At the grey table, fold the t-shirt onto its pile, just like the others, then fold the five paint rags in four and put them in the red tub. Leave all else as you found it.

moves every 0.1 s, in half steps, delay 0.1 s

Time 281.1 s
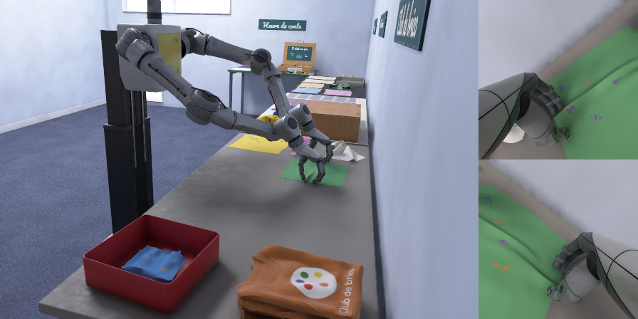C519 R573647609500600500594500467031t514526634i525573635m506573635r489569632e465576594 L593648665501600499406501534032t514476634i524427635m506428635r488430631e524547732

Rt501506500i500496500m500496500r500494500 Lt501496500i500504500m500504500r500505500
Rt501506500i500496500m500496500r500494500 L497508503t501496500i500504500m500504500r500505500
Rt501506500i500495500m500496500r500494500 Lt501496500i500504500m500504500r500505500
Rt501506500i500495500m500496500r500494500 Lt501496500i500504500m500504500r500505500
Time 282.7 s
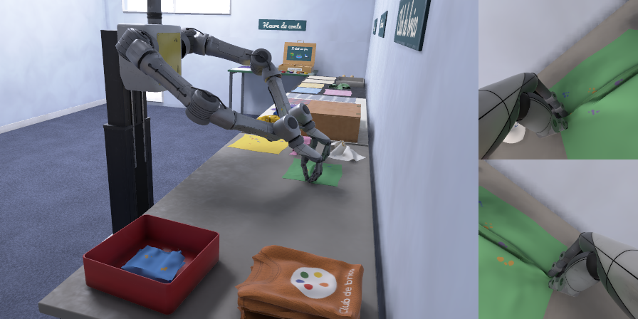C519 R573647609501600499594499467000t516539635i525554636m507557636r489551631e465576594 L593647665501600499406501534000t516463635i525446636m507446636r489448631e524546732

Rt505536483i495481491m499489494 Lt504467486i495518492m499510495
Rt504535483 Lt504465484i495519491m499510494
Rt504534484 Lt504465484m499510495
Rt504534484 Lt504466484
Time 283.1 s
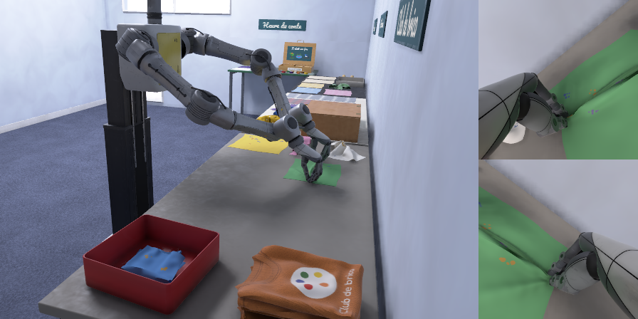C519 R573647609501600499594499467000t517542635i527554636m506557636r489551631e465576594 L593647665501600499406501534000t517460635i526448635m505448635r489448631e524547732

R498510499t504534484 L499510504t504466484
Rt504534484 Lt504466484
Rt504534484 L499510502t504466484
R498510499t504534484 Lt504466484
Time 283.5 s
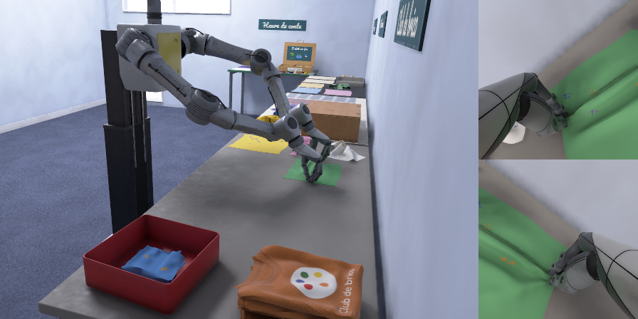C519 R574647609501600499594499467000t517542635i527554636m506557636r489551631e465576594 L594647665501600499406501534000t517460635i526448635m504449635r489449631e524547732

Rt504534484 Lt504466484
R500510500t504534484 Lt504466484
Rt504534484 L499510502t504466484
Rt504534484 Lt504466484
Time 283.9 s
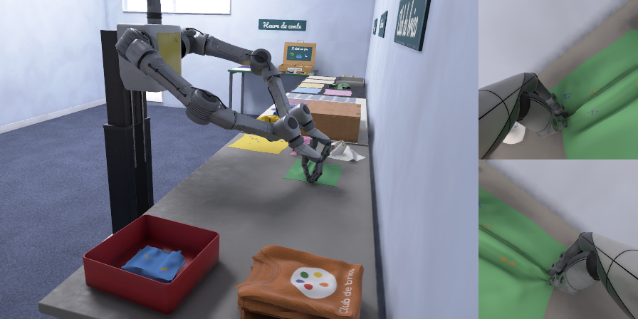C519 R574647609501600499594499467000t517542635i527554636m506557636r489551631e466576594 L594647665501600499406501534000t517460635i526448635m504449635r489449631e524547731

R499510497t504534484 L499510502t504466484
Rt504534484 Lt504466484
Rt504534484 Lt504466484
Rt504534484 Lt504466484
Rt504534484 Lt504466484
Rt504534484 Lt504466484
Rt504534484 Lt504466484
Rt504534484 Lt504466484
Rt504534484 Lt504466484
Rt504534484 Lt504466484
Rt504534484 Lt504466484
Rt504534484 Lt504466484
R498510499t504534484 L499508502t504466484
R498502499t504534484 L499502502t504466484
R498494499t504534484i493481491 L499494504t504466484
